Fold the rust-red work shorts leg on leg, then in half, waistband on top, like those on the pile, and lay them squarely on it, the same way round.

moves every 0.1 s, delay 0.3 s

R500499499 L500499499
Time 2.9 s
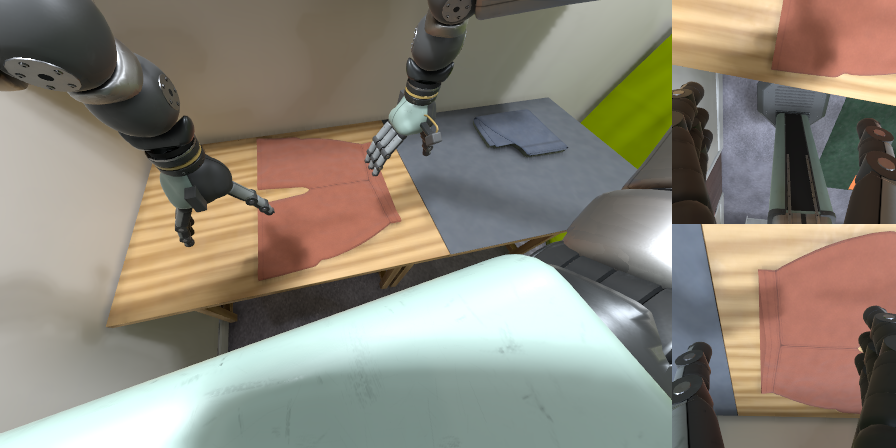C559 R539595355500600500405500470126t500425645i523574647m500574647r477574647e597500313 L448589309500600501595500531126t500576645i523426647m500426647r477426647e387498267 E481559

hold
R499500498
R498501498500499501500
R497501499500498503500e500499499 L499500498
R497502499500497504500e501498498
R496503498500496504500
R495504498500495505500e502500498
R495504499499495506500e502498496
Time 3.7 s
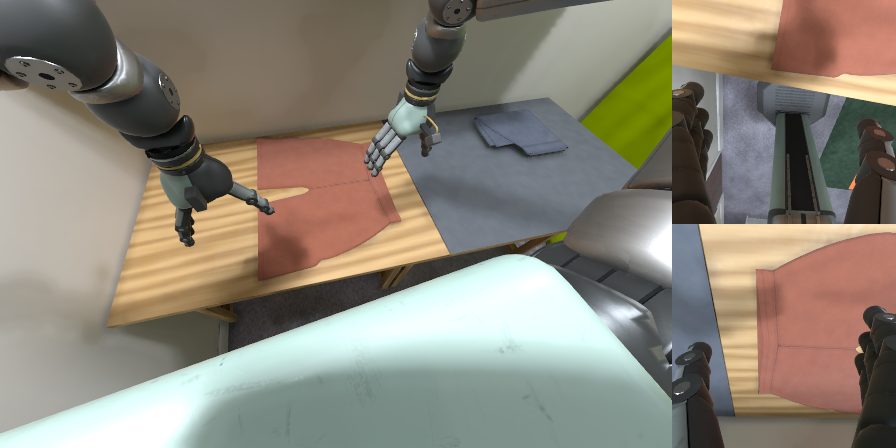C559 R538596355497600499405497468126t500425645i523574647m500574647r477574647e597500313 L448589308500600501595500531126t500576645i523426647m500426647r477426647e387498267 E481559

R496503500500495507500e504498494 L500499499
R497503500501495509500e508499493
R498503500501496510500e511499491
R501501502502497510500e512501490
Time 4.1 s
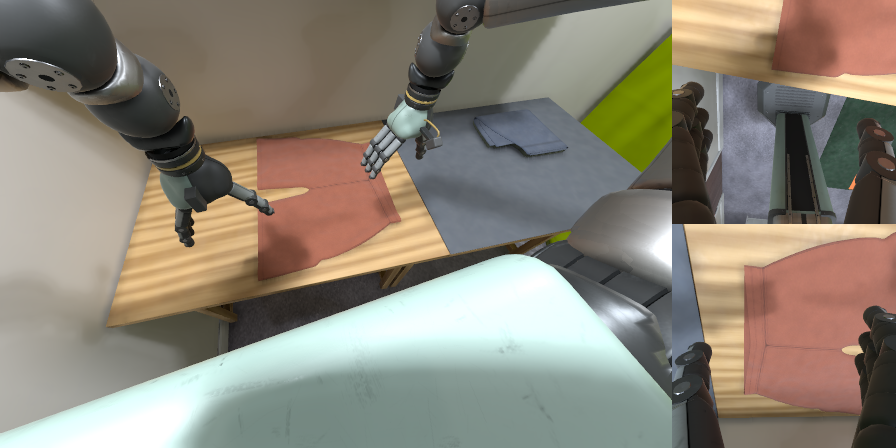C559 R536597355490599498408490461126t500425645i523574647m500574647r477574647e599500311 L448589308500600501595500531126t500576645i523426647m500426647r477426647e387498267 E481559

R506499504503499510500e516503486
R511497505504503509500e520504483
R516497506504506508500e522507482
R519496507505509508500e524510480
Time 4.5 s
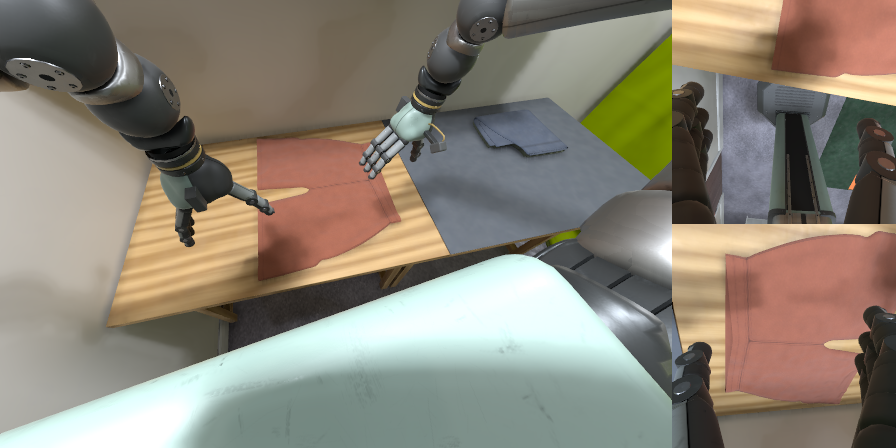C559 R535599356475597500413478456126t500425645i523574647m500574647r477574647e605500305 L448589309500600501595500531126t500576645i523426647m500426647r477426647e387498267 E481559

R521497508504511507500e525513480
R521498506503513506500e524517482
R520500505503514506500e523521482
R517502504502514506500
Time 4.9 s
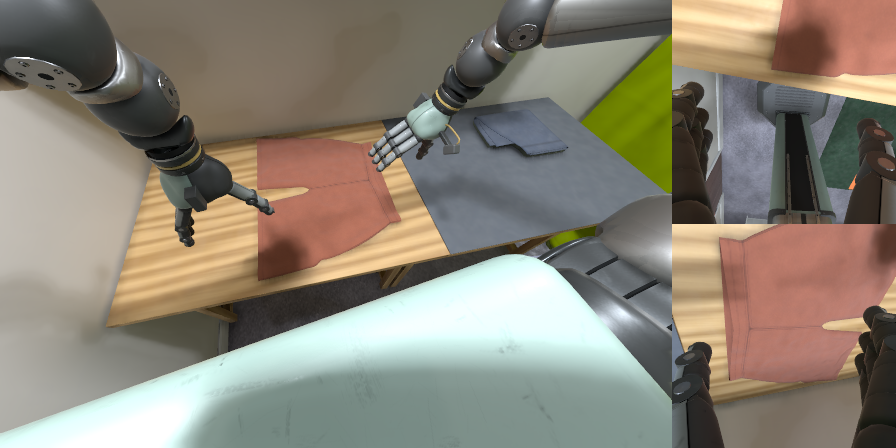C559 R542598359464593509412469463126t500425645i523574647m500574647r477574647e616504296 L448589309500600501595500531126t500576645i523426647m500426647r477426647e387498267 E481559

R514504503501513507500
R510506502501513507500
R504509500500512508500e516533491
R498510499500510508500e514537494
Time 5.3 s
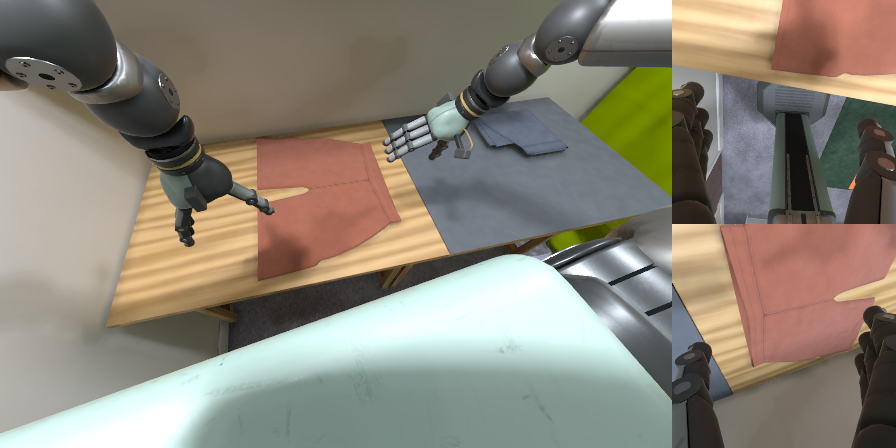C559 R550598362458588520410461480126t500425645i523574647m500574647r477574647e626515288 L448588309500600501595500531126t500576645i523426647m500426647r477426647e387498267 E481559

R491511498499508508500e512540498
R485511497499505508500e506539503
R480511497499501508500e505539505
R474511496500497507500e500541511
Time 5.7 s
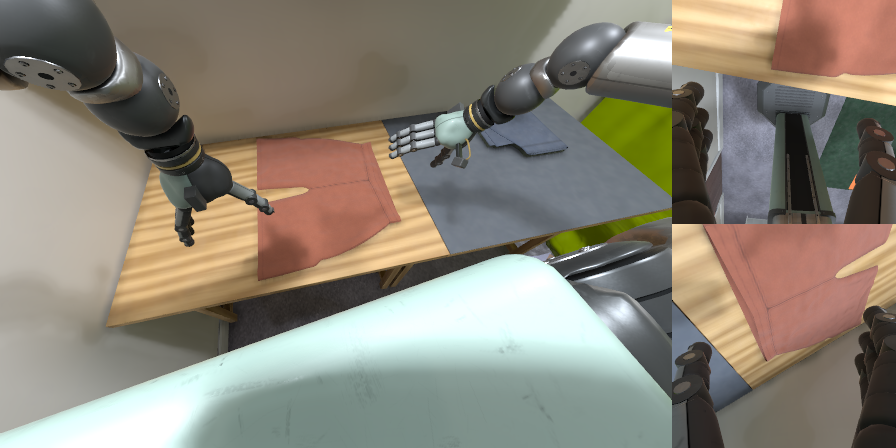C559 R550602363451583527413451494126t500425645i523574647m500574647r477574647e632530285 L448588309500600501595500531126t500576645i523426647m500426647r477426647e387498267 E481559

R468511494500493506500
R464510492501490506500e493537519
R461508490502486505500e489531521
R457505489504483505500e485527525
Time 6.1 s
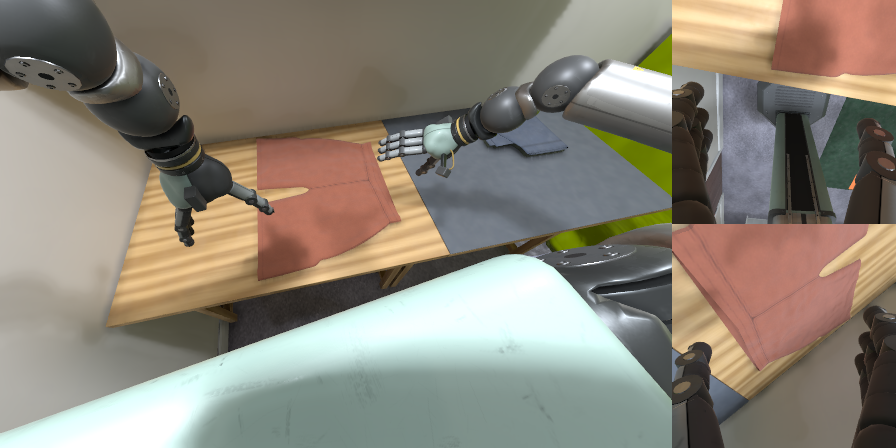C559 R540608362442577526420441494126t500425645i523574647m500574647r477574647e632547289 L448589309500600501595500531126t500576645i523426647m500426647r477426647e387498267 E481559

R456504487504480504500e482525527
R456503485505479503500e478519531
R455501484507478502500e476515531
R455499482507477501500e473509533
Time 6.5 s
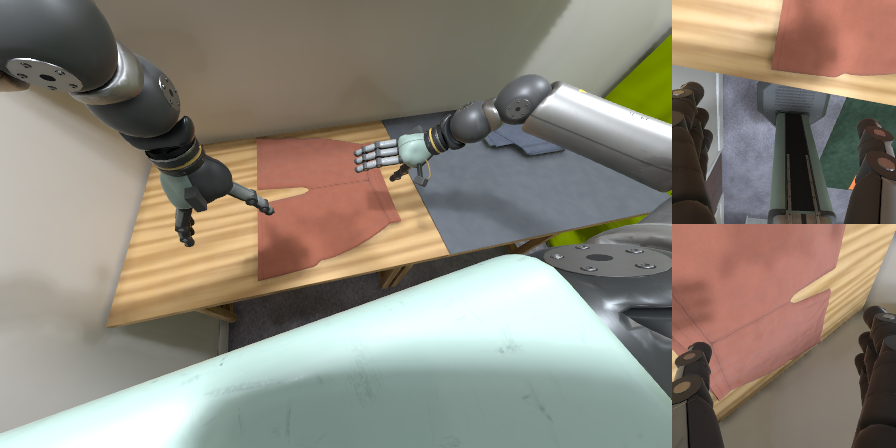C559 R523611358431571514428436475126t500425645i523574647m500574647r477574647e627559299 L448589309500600501595500531126t500576645i523426647m500426647r477426647e387498267 E481559

R458499481508477500500e471502534
R461498481509477499500e470497533
R464498481509477498500e468494532
R468498482509477497500e467490530
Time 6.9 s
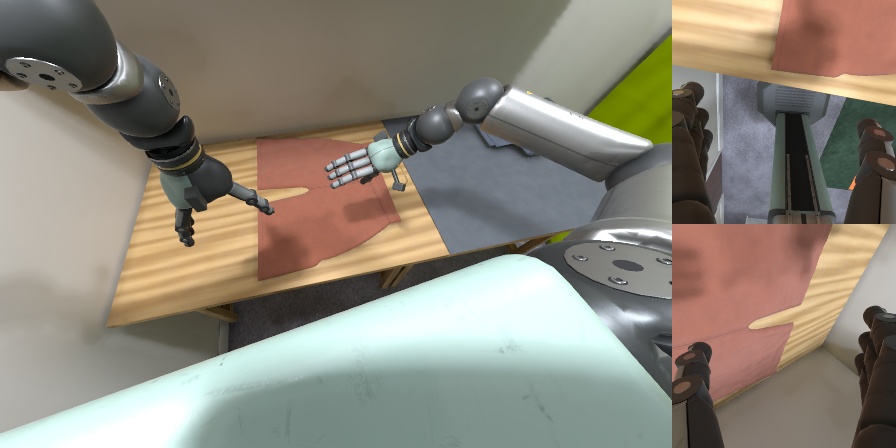C559 R504612351428569497443438446126t500425645i523574647m500574647r477574647e616562312 L448589309500600501595500531126t500576645i523426647m500426647r477426647e387498267 E481559

R473499482510477496500e467485528
R478499484511478495500e467481526
R483500486511479494500e468477523
R487500489511480494500e470474519
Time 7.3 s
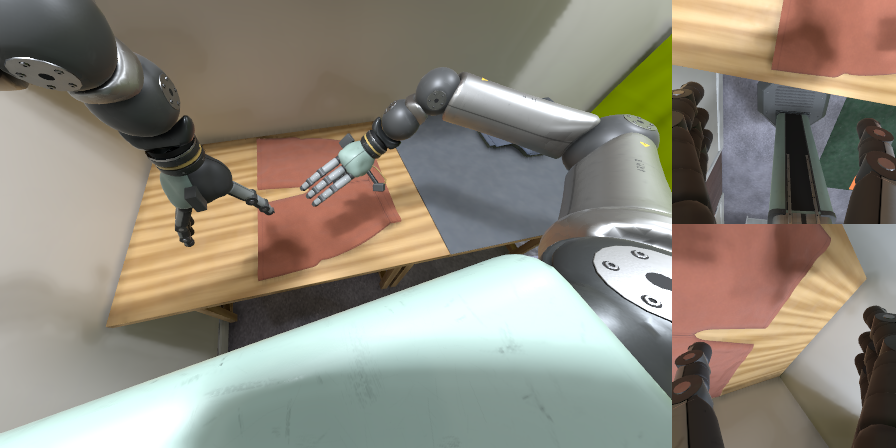C559 R489612344434573482464449422126t500425645i523574647m500574647r477574647e603558325 L448589309500600501595500531126t500576645i523426647m500426647r477426647e387498267 E481559

R491500492511481493500e471472517
R495500495510482492500e471471514
R499500498510483491500e472470511
R502500501510485491500e473469507
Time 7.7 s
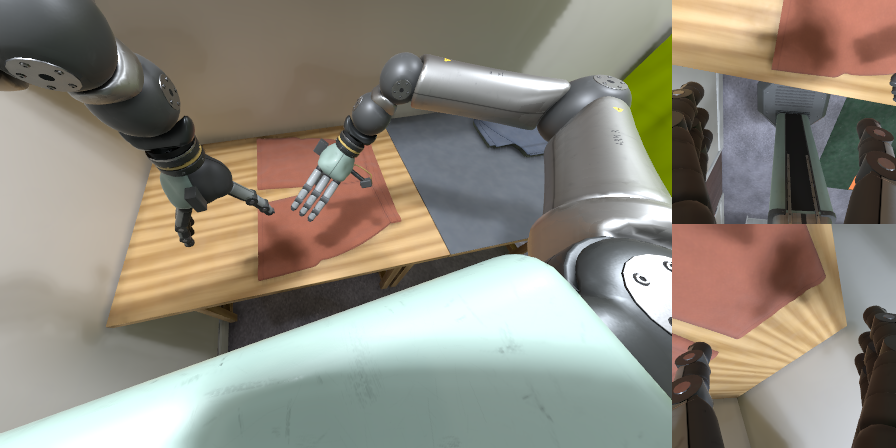C559 R483612338448582476488465407126t500425645i523574647m500574647r477574647e591547333 L448589308500600501595500531126t500576645i523426647m500426647r477426647e388498267 E481559

R504499503510486491500e475470505
R506497505510487491500e477472503
R508496507509488491500e478470500
R509496508508489492500e480473498
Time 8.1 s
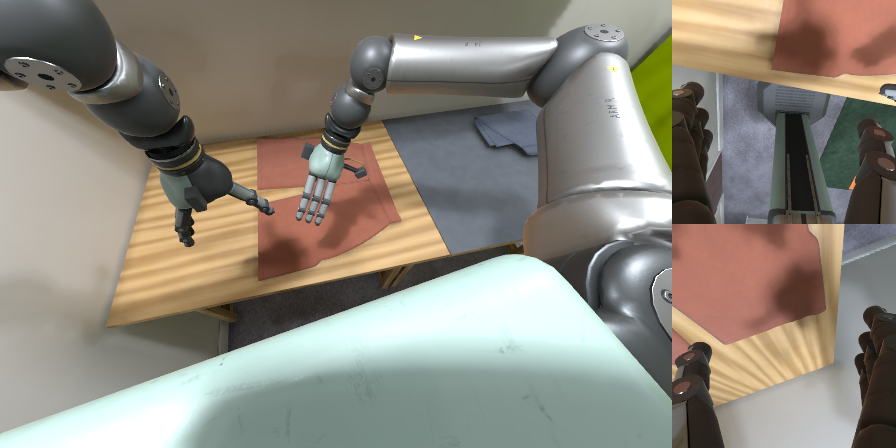C559 R484613339465591478508480402126t500425645i523574647m500574647r477574647e580534337 L448588308500600501595500531126t500576645i523426647m500426647r477426647e388497267 E481559

R510495509508490492500e482475497
R510494510508492492500e483477497
R510494510507493493500e484479496
R510494510506494493500e486482496
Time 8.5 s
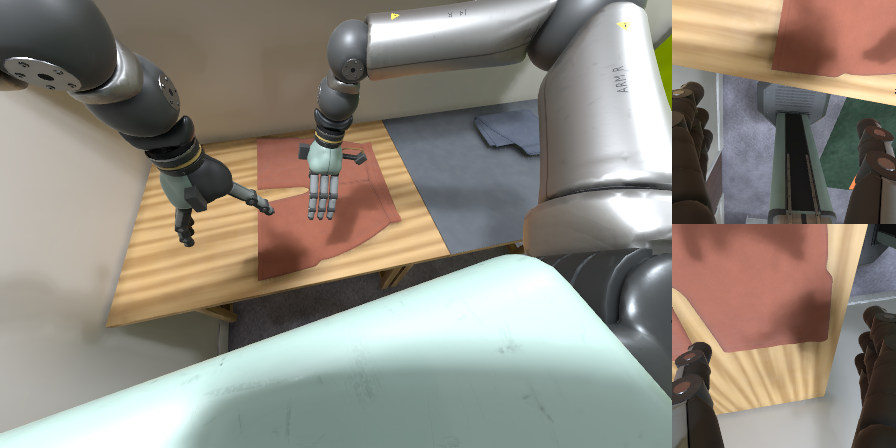C559 R488611343481597486524491403126t500425645i523574647m500574647r477574647e572522336 L448588308500600501595500531126t500576645i523426647m500426647r477426647e388497267 E481559

R509493509505495494500e487483495
R508493507505496495500e489485495
R507494506504497495500e491488496
R507495505503497496500e492491497
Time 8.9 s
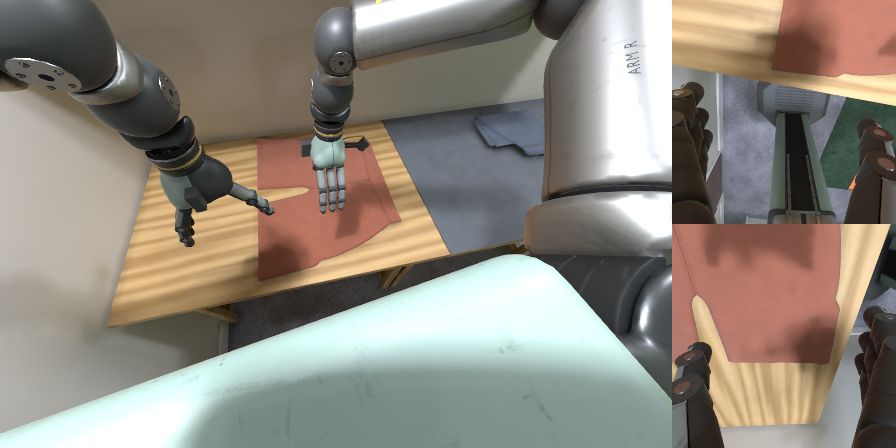C559 R492610347491599493532496405126t500425645i523574647m500574647r477574647e568515335 L448589308500600501595500531126t500576645i523426647m500426647r477426647e388498267 E481559

R505496504502498497500
R503497502502499498500
hold
hold
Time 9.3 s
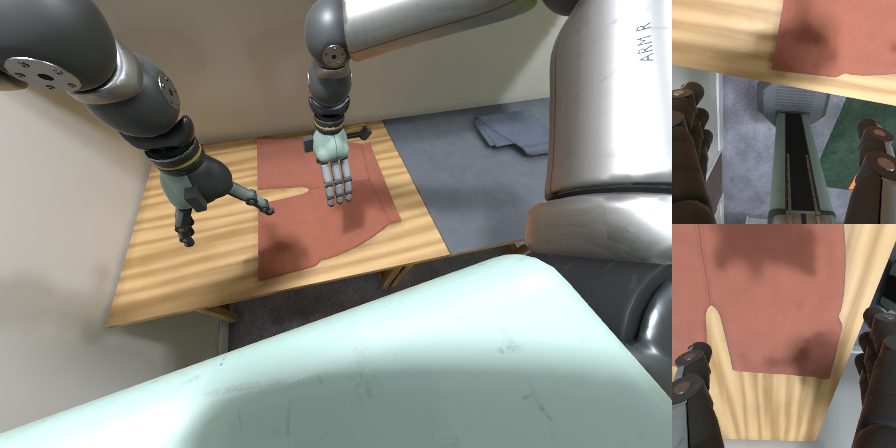C559 R495607351499600499537499407126t500425645i523574647m500574647r477574647e564509332 L448589308500600501595500531126t500576645i523426647m500426647r477426647e388497267 E481559

hold
hold
hold
R501499498
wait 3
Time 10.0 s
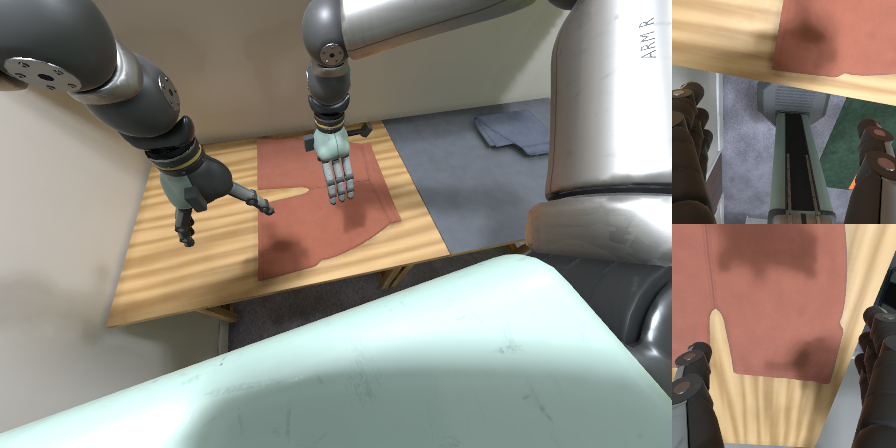C559 R496607351500600500538500407126t500425645i523574647m500574647r477574647e564509332 L448589308500600501595500531126t500576645i523426647m500426647r477426647e388498267 E481559

B504499498
B512496494
B521493490
B530490487
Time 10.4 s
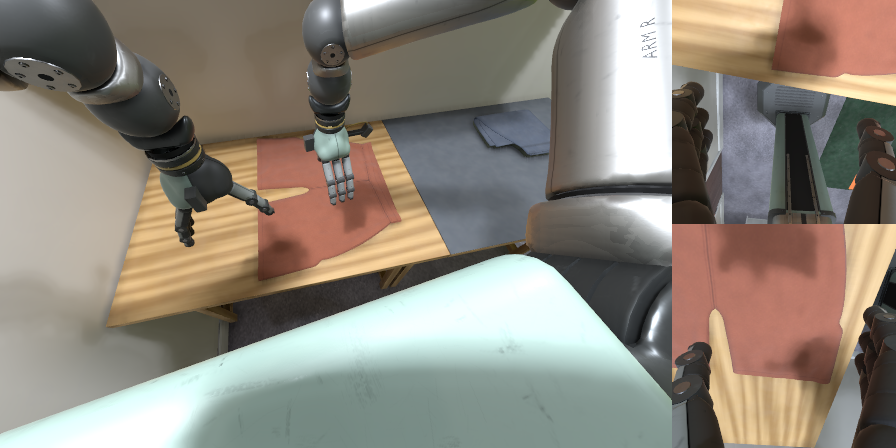C559 R496607351500600500538500407126t500425645i523574647m500574647r477574647e564509333 L448589309500600501595499531126t500576645i523426647m500426647r477426647e388498268 E481559

B538487483
B544485480
B547484478
B550482476
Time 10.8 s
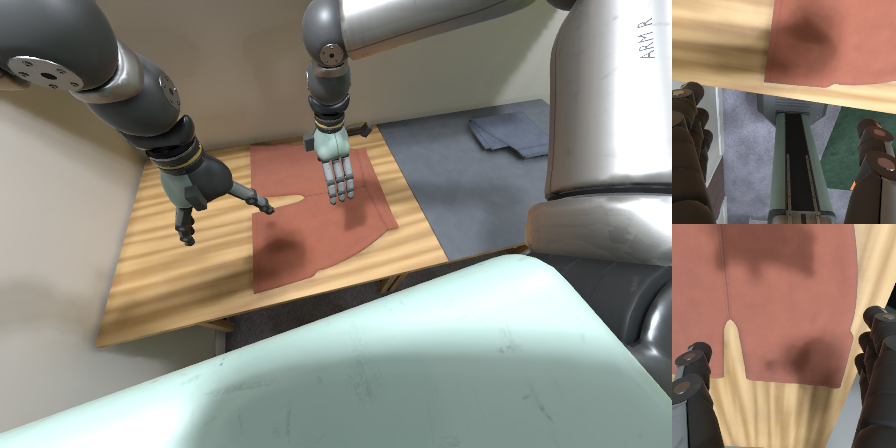C559 R496607352500600500538500407126t500425645i523574647m500574647r477574647e564509333 L448589309500600501595499531126t500576645i523426647m500426647r477426647e388498269 E481559

B552481475
B552482476
B549483477
B545484478
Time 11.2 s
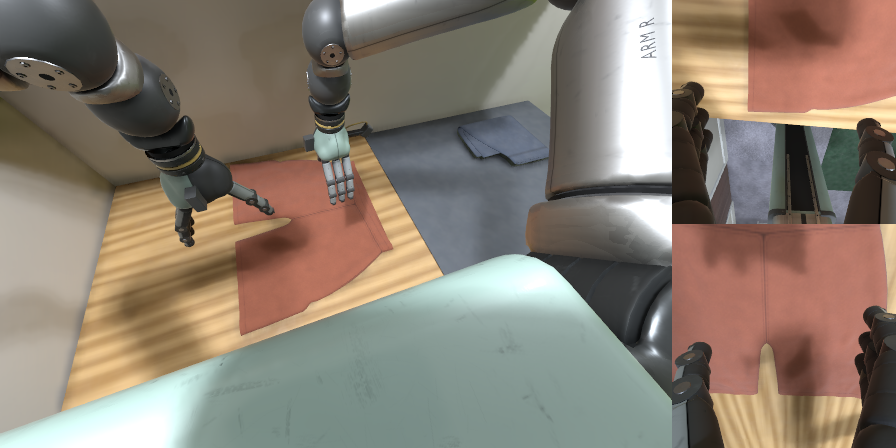C559 R496607351500600500538500407126t500425645i523574647m500574647r477574647e564509333 L448589309500600501595499531126t500576645i523426647m500426647r477426647e388498268 E481559

R500498496 B541486481
B535489484
B526492488
B517494491
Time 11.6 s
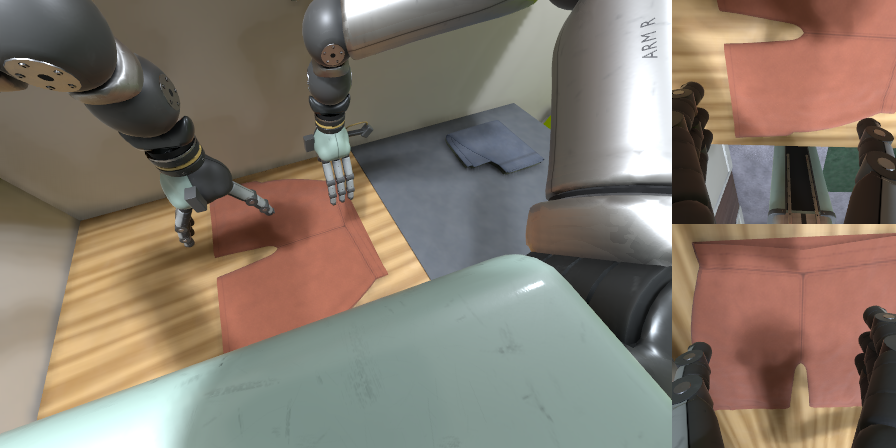C559 R496607350500600500538500407126t500425645i523574647m500574647r477574647e564508331 L448589308500600501595500531126t500576645i523426647m500426647r477426647e388497266 E481559

B508497496
hold
hold
hold
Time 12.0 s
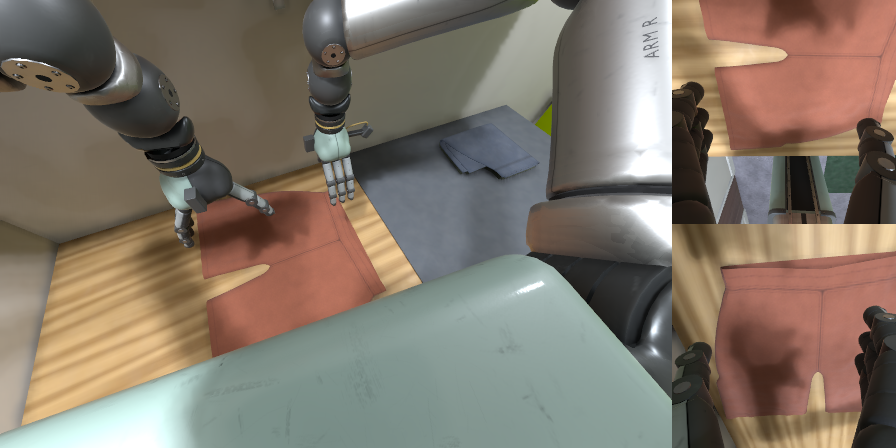C559 R496607350500600500538500407126t500425645i523574647m500574647r477574647e564508331 L448589308500600500595500531126t500576645i523426647m500426647r477426647e388497266 E481559

hold
hold
hold
hold
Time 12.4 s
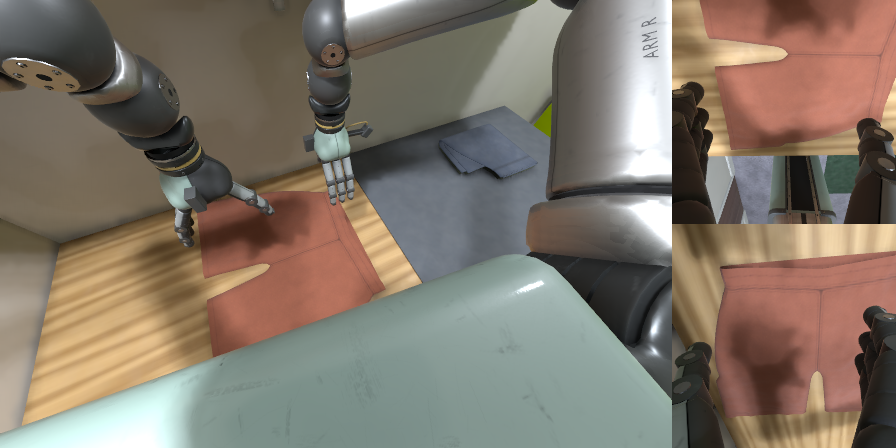C559 R496606351500600500538500407126t500425645i523574647m500574647r477574647e564508333 L448588309500600501595499531126t500576645i523426647m500426647r477426647e388497268 E481559

hold
hold
R500501500 L495501502500497500500t500499500i500501500m500501500r500501500e501497498
R500504502t500504500i500496500m500496500r500496500 L489502507500494500500t500496500i500504500m500504500r500504500e501494495
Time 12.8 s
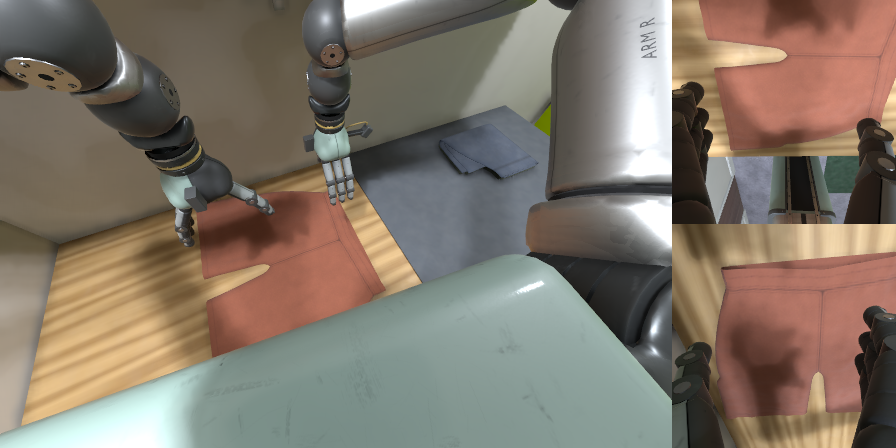C559 R496607351500600500538500407126t500425645i523574647m500574647r477574647e564508332 L448589308500600501595500531126t500576645i523426647m500426647r477426647e388497267 E481559

R500505502t500507500i500493500m500493500r500493500 L486503509500492500500t500492500i500507500m500507500r500507500e499497496
R499506502t500510500i500490500m500490500r500490500 L484503509500490500500t500490500i500509500m500509500r500509500
R499506502t500510500i500490500m500490500r500490500 L483504509500489500500t500490500i500510500m500510500r500510500
R499507503t500509500i500490500m500490500r500490500 L483505510500489500500t500491500i500511500m500511500r500511500
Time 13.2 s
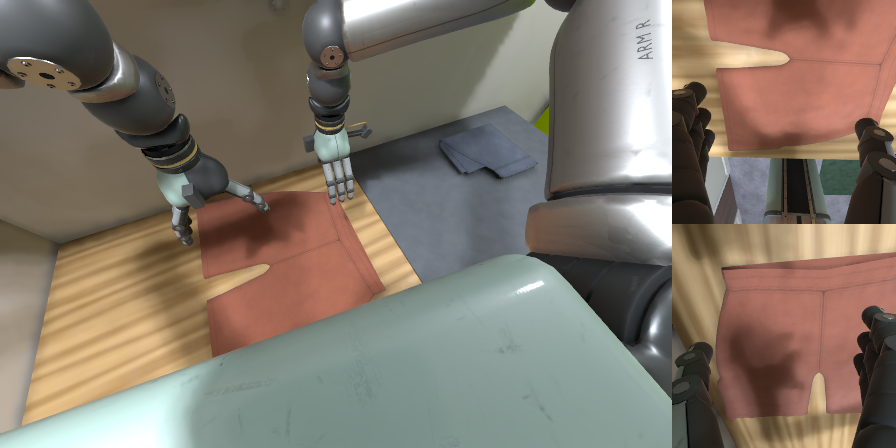C559 R496608352500600500538500407123t500428645i523569647m500569647r477569647e563509333 L444590311500600501593500538123t500571645i523431647m500431647r477431647e388496265 E481559

R500508504t500507499i500490499m500490499r500490499 L482507511500489500500t500493500i500511500m500511500r500511500
R500509504t500506499i500489499m500489499r500489499 L481507512500488500500t500494500i500511500m500511500r500511500
R499510506t500506500i500489500m500489500r500489500 L477509515500485500500t500494500i500511500m500511500r500511500
R494513510t500507499i500489500m500489500r500489500 L471513520500485500500t500493500i500511500m500511500r500511500
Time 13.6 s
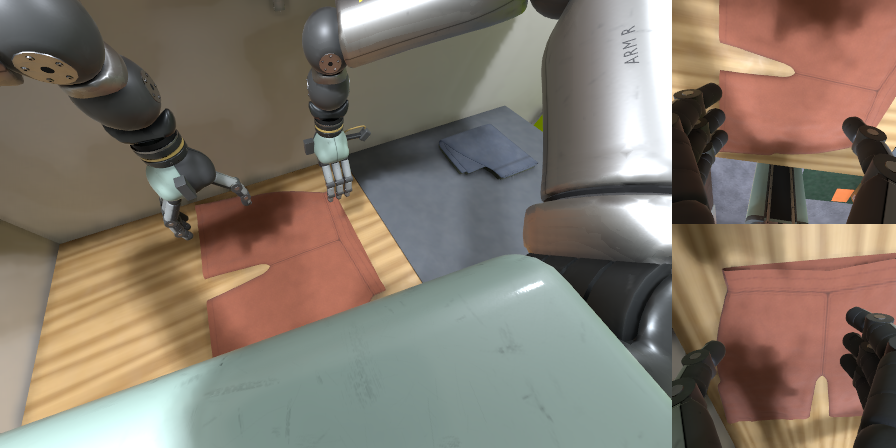C559 R495611354500600500538500407100t500439646i523556647m500556647r477556647e562511334 L437592316500600500586500552099t500560646i523444647m500444647r477444647e385499266 E481559

R491503506t500508499i500489500m500489500r500489500 L492504506499501499500t500492499i500511500m500511500r500511500 B500500500
Rt500509500i500495500m500495500r500495500 Lt500491499i500504500m500504500r500504500 B501500501
Rt500510500i500495500m500495500r500495500 L494503505499501499500t500490500i500505500m500505500r500505500 B501500500
Rt500510500 L494503506t500490500
